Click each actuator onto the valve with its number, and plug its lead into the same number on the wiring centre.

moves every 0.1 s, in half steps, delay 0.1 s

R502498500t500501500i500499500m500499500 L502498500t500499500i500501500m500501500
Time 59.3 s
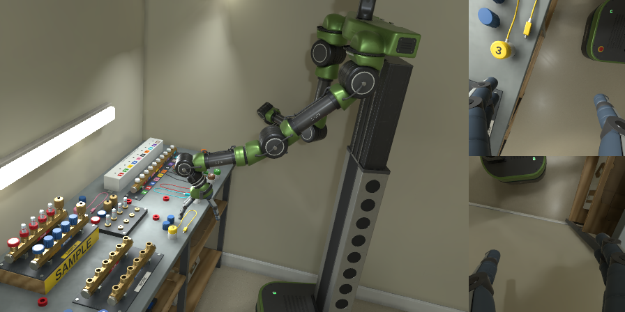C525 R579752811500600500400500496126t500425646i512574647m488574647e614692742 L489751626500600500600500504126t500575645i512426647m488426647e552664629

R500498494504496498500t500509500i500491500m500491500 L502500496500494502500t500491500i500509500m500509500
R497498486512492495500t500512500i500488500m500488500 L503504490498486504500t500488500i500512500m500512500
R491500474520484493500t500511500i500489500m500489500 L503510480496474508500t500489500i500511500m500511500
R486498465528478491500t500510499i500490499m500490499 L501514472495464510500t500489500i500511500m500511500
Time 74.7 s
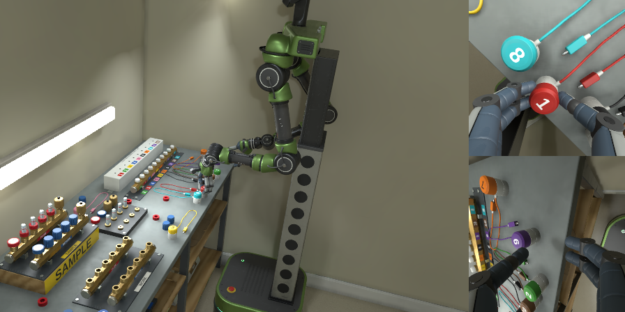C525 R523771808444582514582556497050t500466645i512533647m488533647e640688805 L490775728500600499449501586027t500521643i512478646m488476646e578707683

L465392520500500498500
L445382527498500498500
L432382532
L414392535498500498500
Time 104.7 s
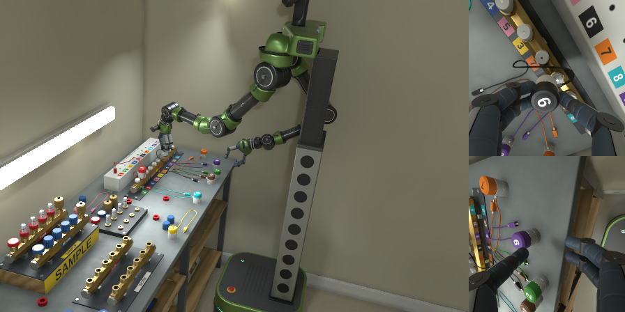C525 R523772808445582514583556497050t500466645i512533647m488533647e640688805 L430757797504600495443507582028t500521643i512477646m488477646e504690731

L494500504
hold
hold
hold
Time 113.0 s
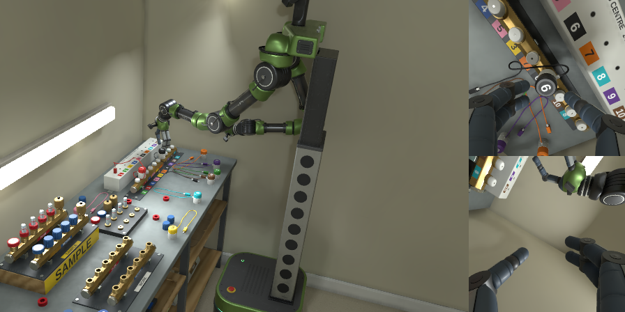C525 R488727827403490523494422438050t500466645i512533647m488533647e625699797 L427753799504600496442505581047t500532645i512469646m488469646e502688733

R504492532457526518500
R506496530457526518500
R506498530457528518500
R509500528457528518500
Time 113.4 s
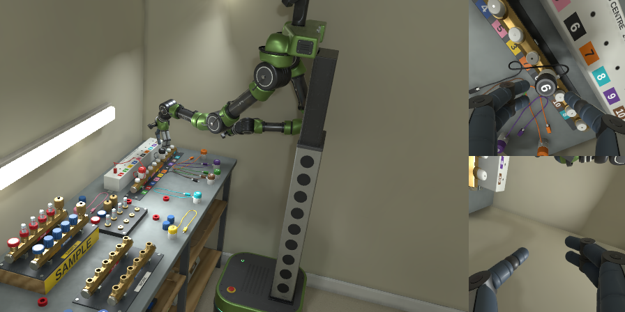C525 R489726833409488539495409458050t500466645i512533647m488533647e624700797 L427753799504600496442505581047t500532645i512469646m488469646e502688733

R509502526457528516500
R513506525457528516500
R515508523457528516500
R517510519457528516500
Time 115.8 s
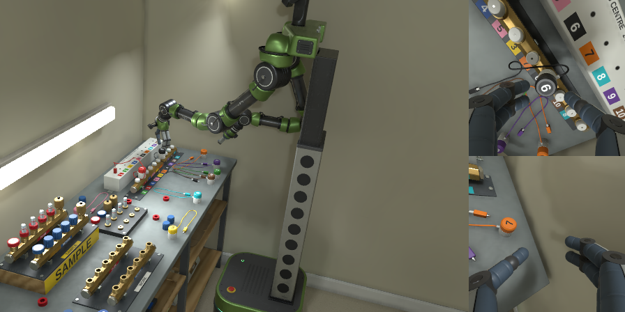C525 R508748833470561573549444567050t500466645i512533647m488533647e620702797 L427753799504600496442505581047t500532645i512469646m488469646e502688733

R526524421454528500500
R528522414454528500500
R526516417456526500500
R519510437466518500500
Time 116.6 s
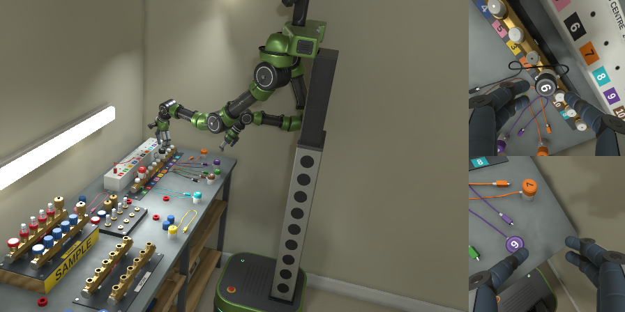C525 R514754815483584552564469571050t500466645i512533647m488533647e621701803 L427753799504600496442505581047t500532645i512469646m488469646e502688733

hold
R507500474486508499500
R513500451472516497500
R516498431460522496500
R518496427456524496500
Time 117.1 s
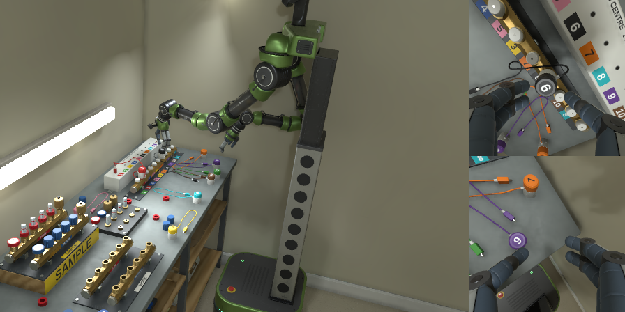C525 R515754812485587548566473570050t500466645i512533647m488533647e621701804 L427753799504600496442505581047t500532645i512469646m488469646e502688733

R516494429454524494500
R517492435452522493500
R513488445451522491500
R510486455453520490500
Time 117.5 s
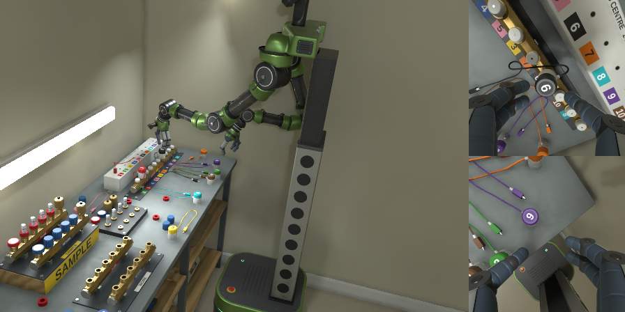C525 R518754801493596527574487566050t500466645i512533647m488533647e621701804 L427753799504600496442505581047t500532645i512469646m488469646e502688733

R504488470460518492500
R503490482468514494500
hold
hold
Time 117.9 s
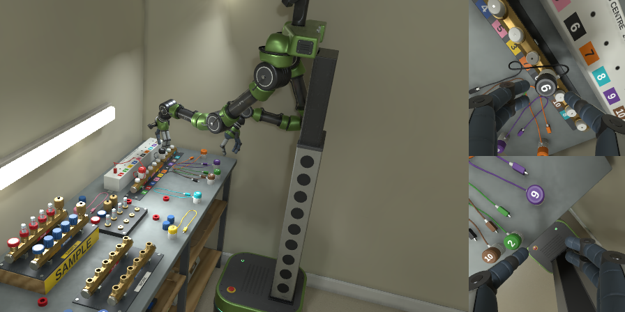C525 R519752795499600505580498560050t500466645i512533647m488533647e620702799 L427753799504600496442505581047t500532645i512469646m488469646e502688733

hold
R502498498498500500500
hold
hold
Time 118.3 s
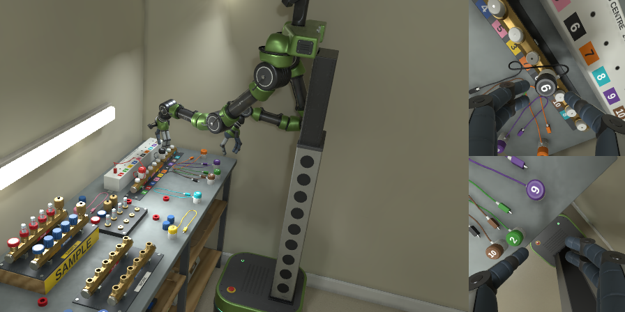C525 R519752794500600500581500559050t500466645i512533647m488533647e620702797 L427753799504600496442505581047t500532645i512469646m488469646e502688733

hold
R502500498
R502506498e498508500 L502496498e498504502
R502514498e498518500 Le498514500
R502526498e498530500 Le500528500
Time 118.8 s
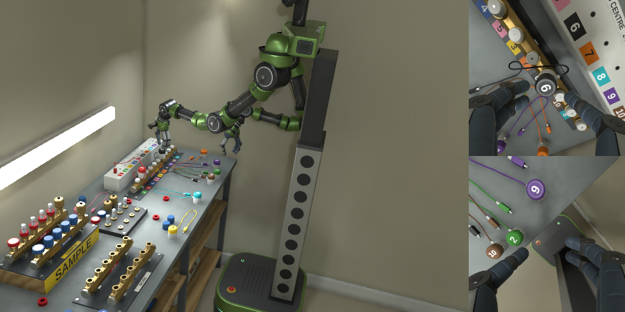C525 R519752794500600500581500559050t500466645i512533647m488533647e620702797 L427753799504600496442505581047t500532645i512469646m488469646e502688733

R502536498e498540500 Le500538500
R502540498e498544500 Le500542500
R502540498e498544500 L502498498e498542502
R502536498e498540500 Le498536502
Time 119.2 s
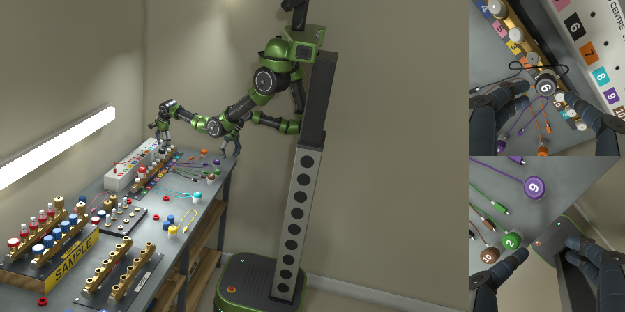C525 R519758794500600500581500559050t500466645i512533647m488533647e620707797 L427753799504600496442505581047t500532645i512469646m488469646e502693732

R502528498e498530500 L502500498
hold
L502498498
hold
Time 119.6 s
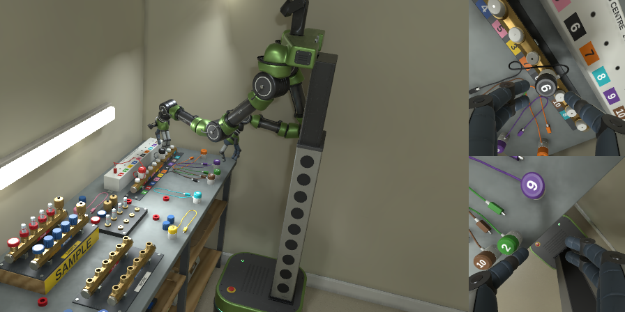C525 R519762794500600500581500559050t500466645i512533647m488533647e620712797 L427753799504600496442505581047t500532645i512469646m488469646e502698732

hold
hold
L520496491500504494500t500495500i500506500m500505500
L539488486499510488500t500489500i500512500m500511500
L563466485501518482500t500489500m500511500
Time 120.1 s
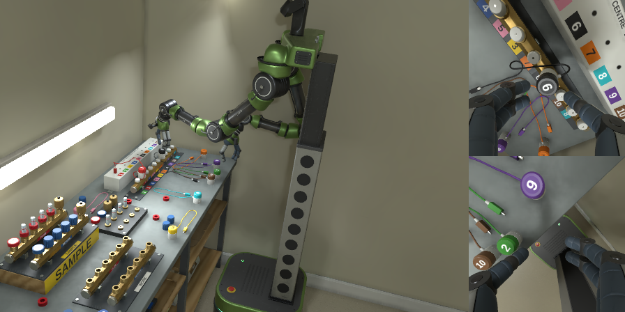C525 R519762794500600500581500559050t500466645i512533647m488533647e620712797 L428753799505600496443506582042t500530645i512471646m488471646e502699732

L581442488501526476500t500496500i500503500m500503500
L594430489501530472500t500484494i500512496m500512496
L597430487500532470500t500498500i500502500m500501500
L595452477498530470500t500486495i500512497m500511497
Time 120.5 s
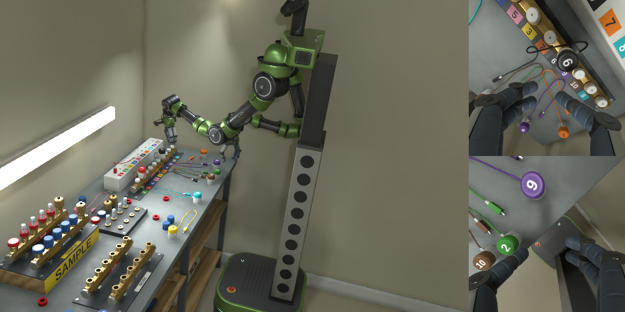C525 R519762794500600500581500559050t500466645i512533647m488533647e620712797 L440745797516599495455512588018t500517643i512482645m488482645e505701730

L590482465498528470500t500505503i500498502m500498502
L583520450498530468500t500495499i500504499m500504499
L579552436498532466500t500507503i500495502m500496502
L572578428496532464500
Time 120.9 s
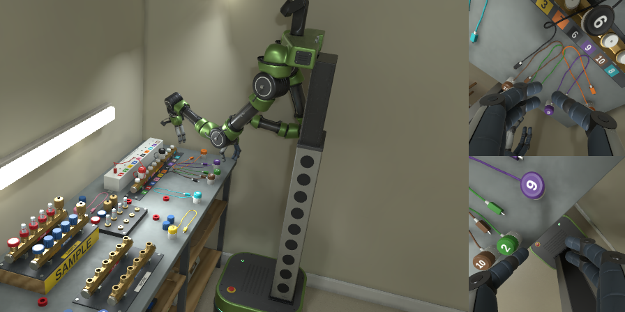C525 R519762794500600500581500559050t500466645i512533647m488533647e620712797 L454743792531595491472518594012t500514643i512486645m488485645e508704728

L564592425496532464500
L558600425496532464500
L554604425496532464500
L552600427496532464500
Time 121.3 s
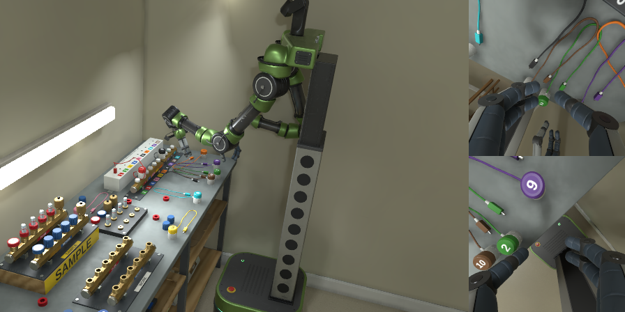C525 R519762794500600500581500559050t500466645i512533647m488533647e620712797 L464757781546587483492523597020t500519645i512482647m488482646e510707723

L552594431496530466500
L549574441496526470500
L544552454497520476500
L530530470497514484500
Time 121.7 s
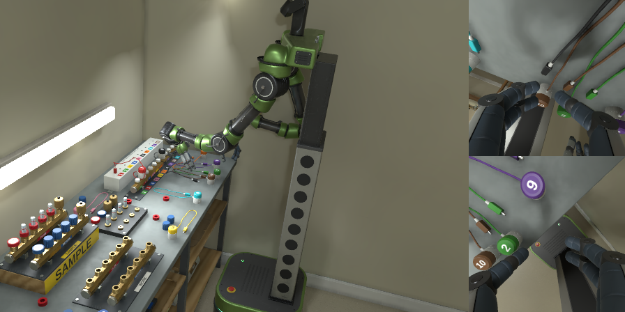C525 R519762794500600500581500559050t500466645i512533647m488533647e620712797 L472770771557578473512525596021t500519645i512482647m488482646e509708721

hold
hold
hold
hold
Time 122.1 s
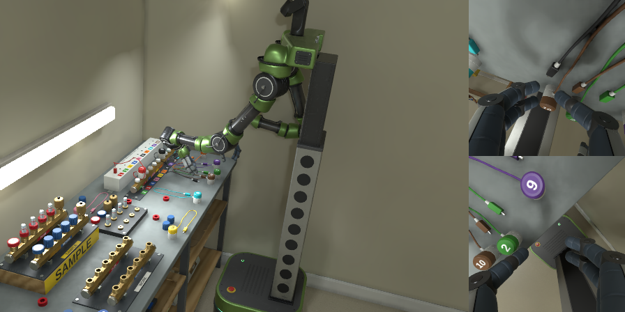C525 R519762794500600500581500559050t500466645i512533647m488533647e620712797 L475773768560574469517525595021t500519645i512482647m488482646e509708721

hold
L502516498
L500532498500502500500
L500546498
L500548498
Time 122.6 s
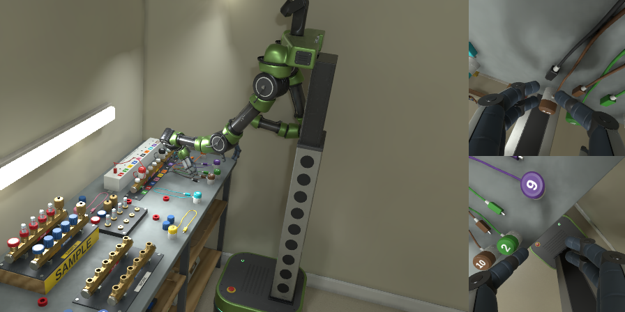C525 R519762794500600500581500559050t500466645i512533647m488533647e620712797 L475776768560574469518525595021t500519645i512482647m488482646e508707722

L502544498
L502534498
L502522498
hold
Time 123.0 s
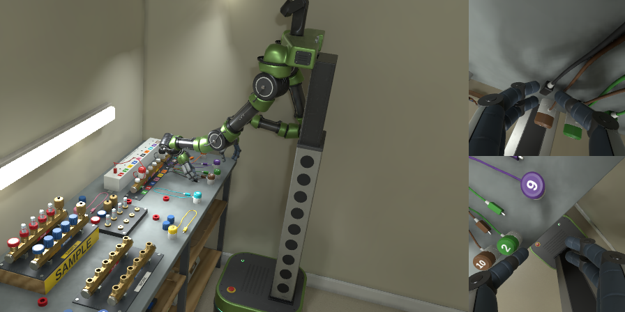C525 R519762794500600500581500559050t500466645i512533647m488533647e620712797 L475782768560574469518525595021t500519645i512482647m488482646e505705723

hold
Lt500498501i500504500m500504500
Lt500497501i500505500
Li500505500m500504500
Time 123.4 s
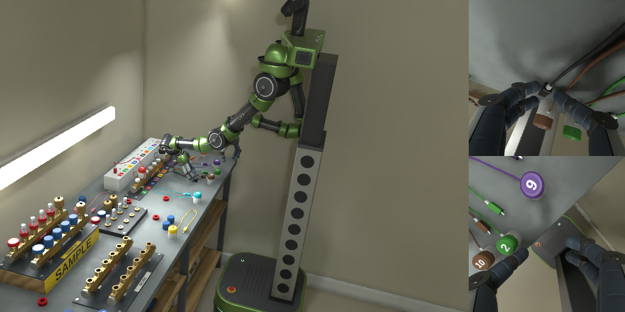C525 R519762794500600500581500559050t500466645i512533647m488533647e620712797 L475783768560574469519525595017t500517645i512483647m488483646e505704724

Lt500496500i500505500m500505500
Lt500496500i500505500
Lt500496500i500505500m500505500
Lt500499501i500506500m500505500
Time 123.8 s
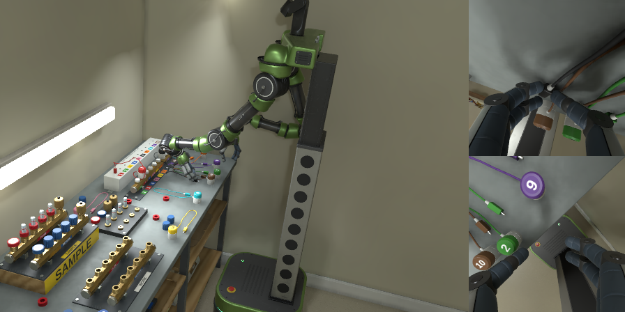C525 R519762794500600500581500559050t500466645i512533647m488533647e619712797 L475783768560574469518525595009t500513645i512488647m488488646e505704724

Lt500502500i500501500m500505500
Li500500499m500505500
Lt500501500m500505500
Lm500505500
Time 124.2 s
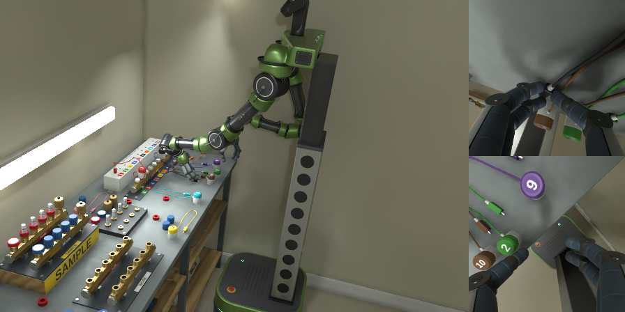C525 R519762794500600500581500559050t500466645i512533647m488533647e619712797 L475783768559574469518525595006t500514645i512488647m488493647e505704724

Lm500505500
Lm500506499
L504506498t500493497i500505498m500507497
Lt500478488i500517492m500518490
Lt500466478i500527486m500528483
Lt500464475i500529484m500529481
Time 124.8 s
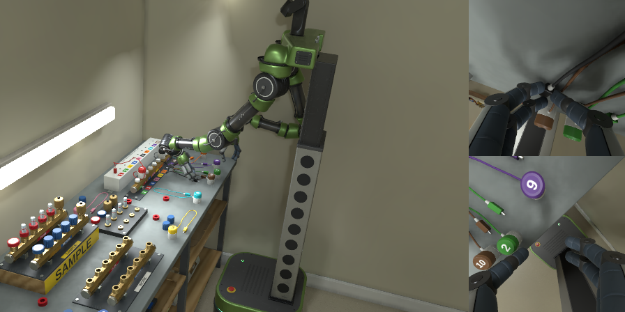C525 R519762794500600500581500559050t500466645i512533647m488533647e619712797 L475783768560574469519525595002t500512644i512489646m488496646e505704724

Lt500468478m500521486
Lt500470479m500518487
Li500531483
hold
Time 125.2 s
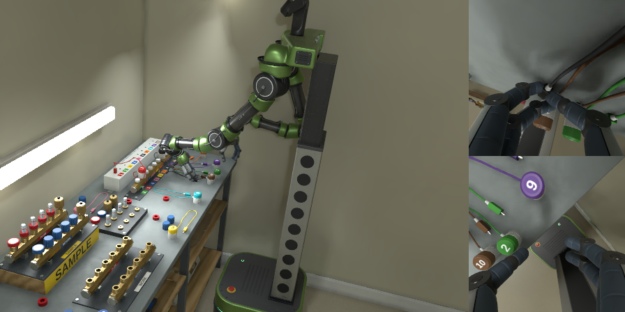C525 R519762794500600500581500559050t500466645i512533647m488533647e619712797 L475783768559574469518525595000t500507642i512488646m488506641e505704724

hold
L502478496502500504500
L498448498504500508500
L488408503511500519500t500473482i500530484m500516489
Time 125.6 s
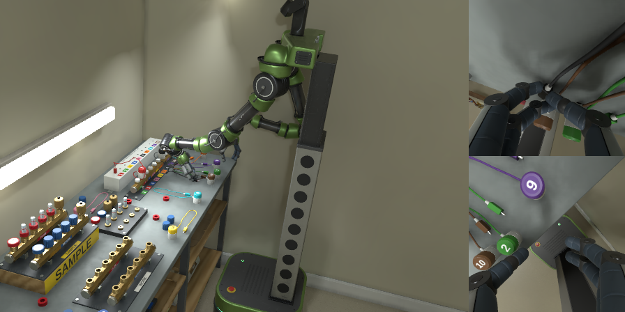C525 R519762794500600500581500559050t500466645i512533647m488533647e620712797 L475782768559575469518525595000t500507641i512487646m488506641e505705724

R502498498 L476380507516500529500t500477487i500526487m500513492
L462366510518500537500t500482491i500522490m500509495
L449362515518500539500t500478488i500525487m500512493
L437366519518500539500t500475484i500528485m500515490
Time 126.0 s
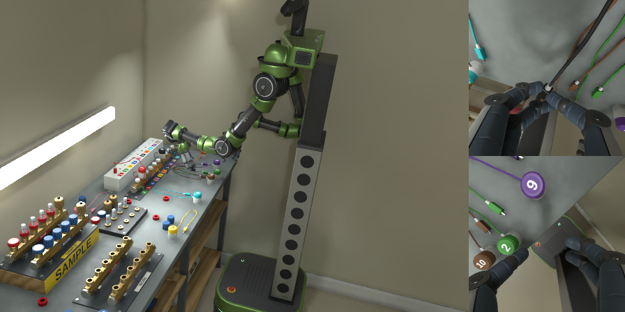C525 R519762794500600500581500559050t500466645i512533647m488533647e620712797 L470765769546585475515520597000t500508642i512487647m488505642e513710718

L429370524520502539500t500471481i500531483m500518488
L423374526520502539500t500470479i500532481m500519486
L417378526520502541500t500471480
L413384529520500541500t500473482i500531483m500517489
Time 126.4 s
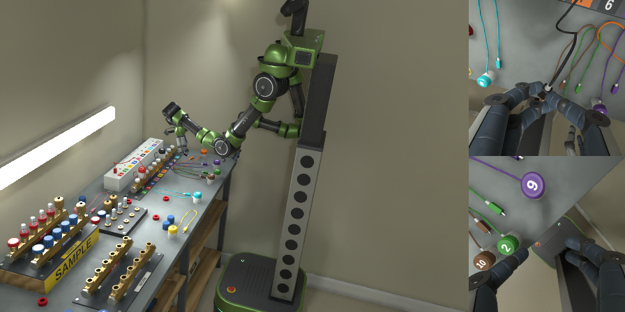C525 R519762794500600500581500559050t500466645i512533647m488533647e619712797 L459746773527595485512513598000t500507642i512487647m488506642e513710718

L409390529520500541500t500478487i500527486m500512492
L402396533520500541500t500483491i500523489m500508495
L396404534520500541500t500488495i500518492m500504498
L390414536520500543500t500489495i500517492m500504498
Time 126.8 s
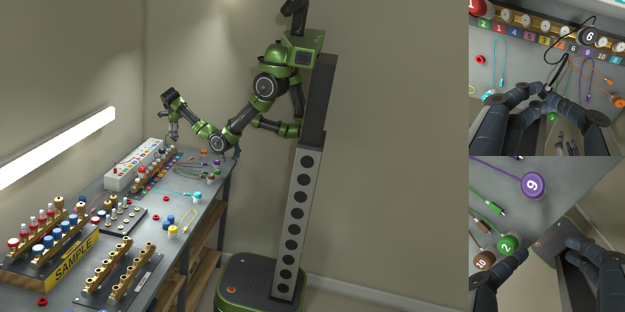C525 R519762794500600500581500559050t500466645i512533647m488533647e620712797 L444729778506600495510505599000t500507642i512487647m488505642e507707721

L384424538522500543500
L378442540522500545500
L374460543522500545500t500485493i500519492m500507496
L376492541522500545500t500482490i500522490m500510494
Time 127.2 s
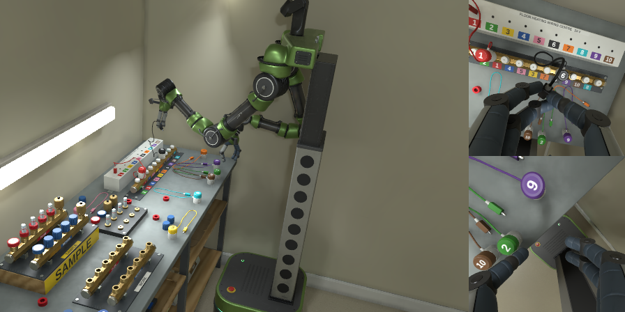C525 R519762794500600500581500559050t500466645i512533647m488533647e620712797 L427719784486599505510497599000t500508643i512487647m488504643e500701724

L382524540522500547500t500478487i500525487m500513492
L398564533522500547500t500476485i500528485m500515490
L415596528523500549500t500473482i500531483m500517488
L439624519524500547500t500471480i500533481m500519487
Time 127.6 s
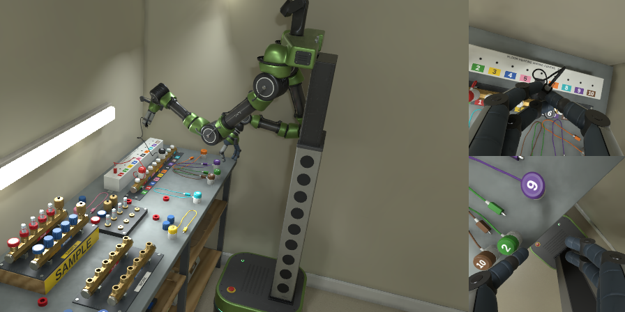C525 R519762794500600500581500559050t500466645i512533647m488533647e620712797 L406722791461590517512487598000t500507642i512487647m488506642e497699724

L461640512524500547500
L478648503522500547500i500534480
L490648499522500545500
L500630494516498535500
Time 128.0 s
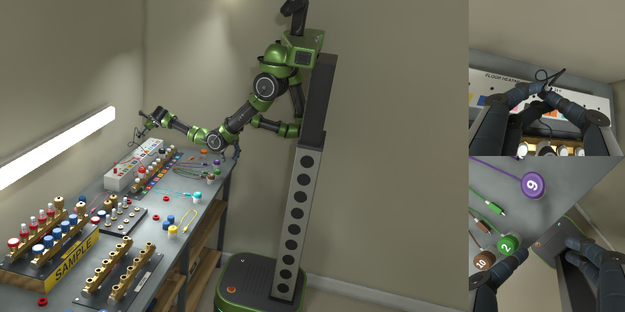C525 R519762794500600500581500559050t500466645i512533647m488533647e620712797 L398742794441576528518479596000t500506642i512487647m488507641e503705720

L504604492511498523500
L504568492t500474483i500532482m500516489
Lt500478487i500528485m500512492
Lt500483491i500524488m500508495
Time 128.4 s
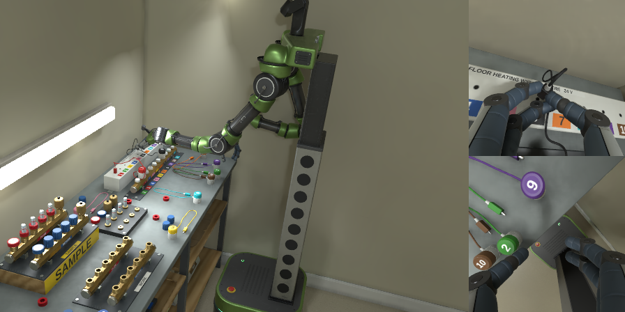C525 R519762794500600500581500559050t500466645i512533647m488533647e620712797 L398757794431566532520475595000t500506642i512487647m488507641e507707718

Lt500489495i500520491m500504498
Lt500490496i500518492m500503498
hold
hold
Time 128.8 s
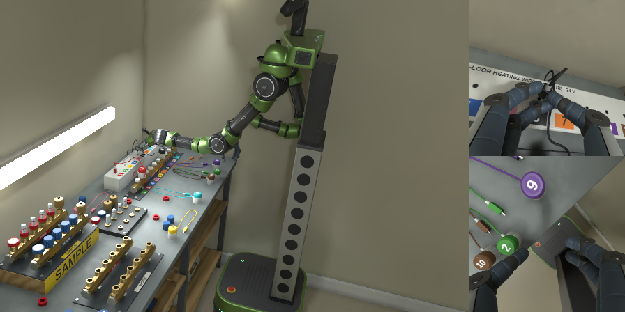C525 R519762794500600500581500559050t500466645i512533647m488533647e620712797 L398758794431565532520475595000t500508643i512487647m488505642e507707718

hold
L504498500
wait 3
L504504498498500504500
L508512498498500506500
L508518498498500506500
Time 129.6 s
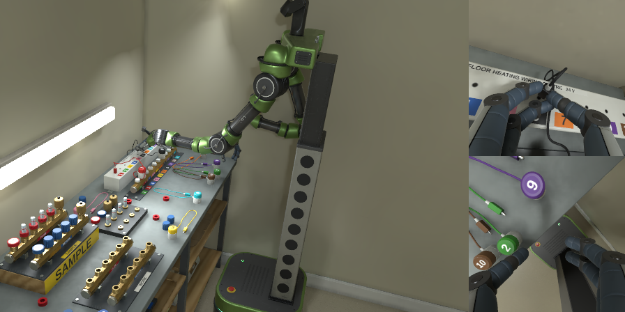C525 R519762794500600500581500559050t500466645i512533647m488533647e620712797 L398758794431565532520475595000t500508643i512487647m488505642e507708718

L506520498
L502520498
L500518500
L500514500
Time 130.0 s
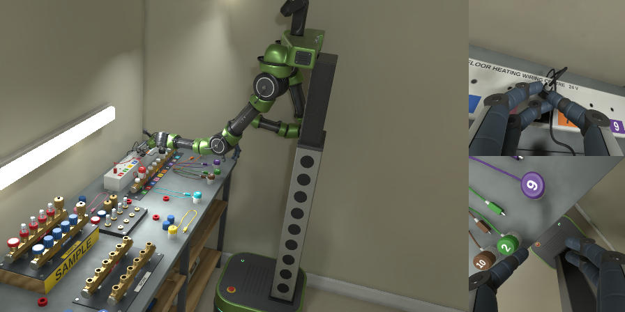C525 R519762794500600500581500559050t500466645i512533647m488533647e620712797 L399761794429564531521477595000t500508643i512487647m488505642e507708718

Lt500486493i500520491m500507496
Lt500482490i500522489m500509494
Lt500479488i500525488m500512493
Lt500476485i500528485m500514491
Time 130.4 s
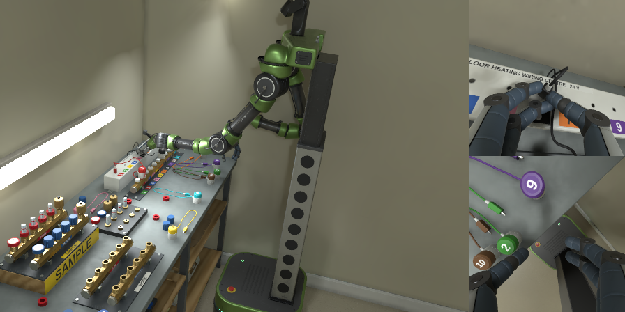C525 R519762794500600500581500559050t500466645i512533647m488533647e619712797 L399762794429563531521477595000t500508643i512487647m488505642e507707718

Lt500473483i500531483m500517489
Lt500471480i500534480m500518487
L502510498
L502516498
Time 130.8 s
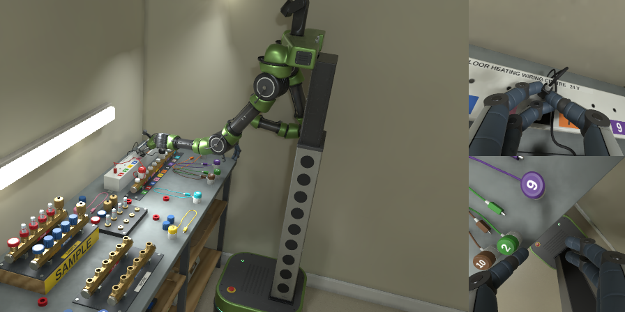C525 R519762794500600500581500559050t500466645i512533647m488533647e619712797 L399762794429563531521477595000t500506642i512487647m488507641e507707718

L502520498t500472481
L502524498
hold
hold
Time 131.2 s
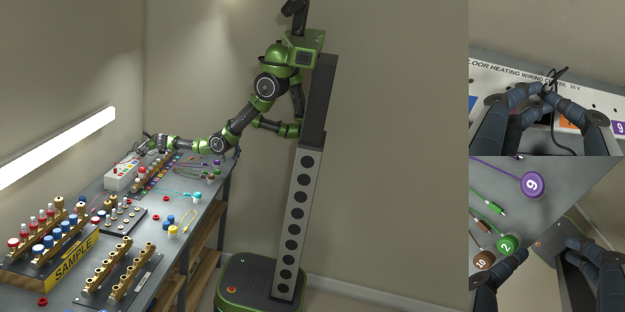C525 R519762794499600500581500559050t500466645i512533647m488533647e619712797 L399763794429563531521476595000t500506641i512487647m488507641e506707719

Lt500471480i500533482
hold
hold
L502506498500500498500t500474483i500530484m500513490
L502498498500500500500t500489494i500516492m500498499
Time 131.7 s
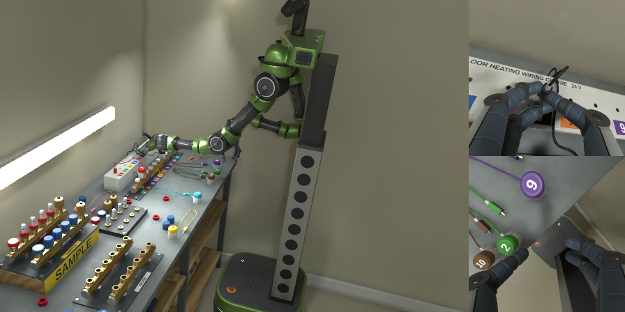C525 R519762794500600500581500559050t500466645i512533647m488533647e619712797 L398764794429563531521477595000t500506641i512487647m488507641e506707719

Lt500507502i500500498m500480504
L502498498t500514504i500495500m500475505
Lt500516504i500494500
L500496496m500480505
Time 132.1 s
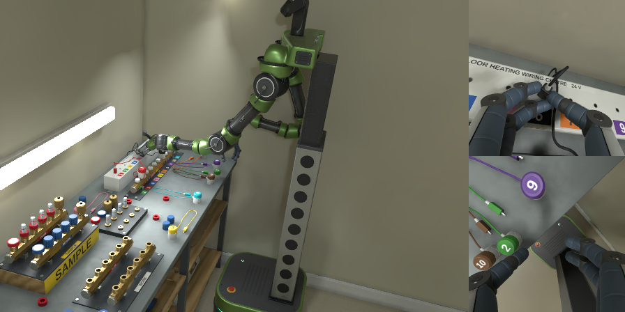C525 R519762794500600500581500559050t500466645i512533647m488533647e619712797 L399764794429563531521477595003t500511643i512484646m488498642e506707719

L498494494t500504501i500497500m500482505
L500498494t500499500i500499500m500487504
L500498494i500501500m500489503
L502498494m500490503
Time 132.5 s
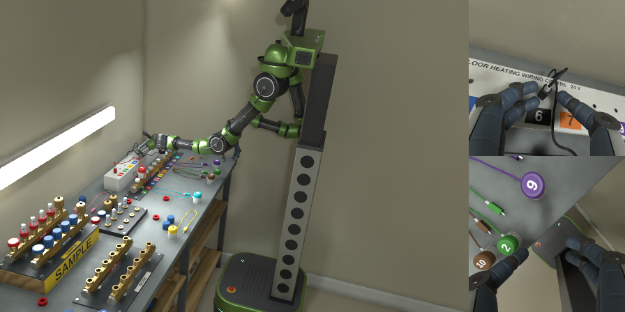C525 R519762794500600500581500559050t500466645i512533647m488533647e619712797 L398763794429563531521477595023t500521645i512479647m488483645e506707719

L502500494
Lm500492503
hold
Lm500494502
hold
